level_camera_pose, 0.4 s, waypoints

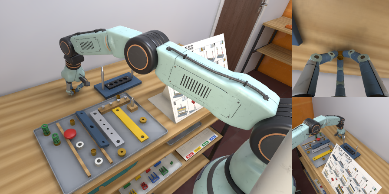R -289 591 728, -18 97 13, -92 -12 -38, 14, tips 0 -16 146, 13 8 147, -13 7 146. Base. Camera 612, 6 64 77, 100 -9 0
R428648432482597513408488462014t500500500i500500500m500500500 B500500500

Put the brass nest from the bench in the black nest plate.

R438623435481597513409488460001t500504498i495497498m505497497
